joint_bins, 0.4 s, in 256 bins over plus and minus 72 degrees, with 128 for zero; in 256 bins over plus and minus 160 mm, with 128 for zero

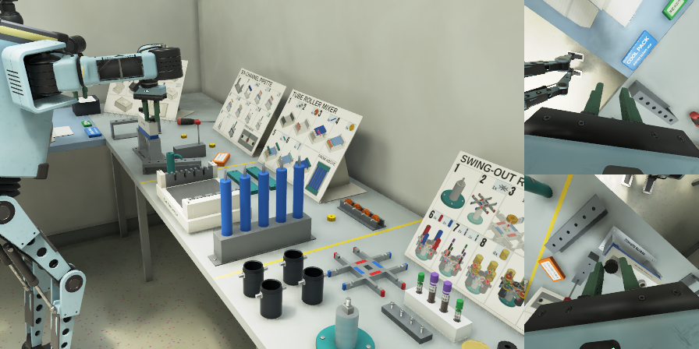R joints 112 37 -100 107 -89 82 42, 458 -152 972, 0 0 -100, -47 88 0, 29. L joints 95 57 -75 118 86 -98 -29, 418 267 993, -1 1 -100, 100 1 -1, 30. Torso joints 469. Base. Camera -666 -1689 1508, 69 61 -38, 66 -75 0

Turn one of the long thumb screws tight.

128 128 129 128 128 128 42 68 128 128 128 128 128 128 128 70 128 128 128 128
